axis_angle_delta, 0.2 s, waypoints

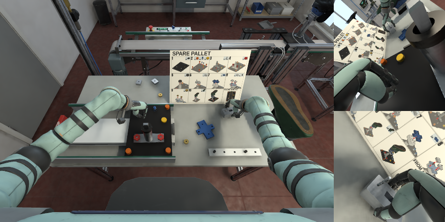R 552 -358 24, 1 0 -100, 97 26 1, 48, tips 13 8 105, 18 68 105, 4 70 105. L 459 118 120, 0 0 -100, -50 86 0, 0, tips 11 -32 101, 22 -42 105, 4 -41 105. Base. Head 0 54. Camera 76 0 717, 57 0 -82, 0 -100 0

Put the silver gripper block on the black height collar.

right position: 0.0 0.0 0.0; gripper: 4.0; thumb: 0.0 0.3 0.0; index: 0.0 -0.5 0.0; middle: 0.0 -0.5 0.0
left position: 0.0 0.0 0.0; thumb: 0.5 -3.0 -1.7; index: -0.6 1.6 -0.9; middle: -0.1 1.5 -1.1
base: 0.0 0.0 0.0
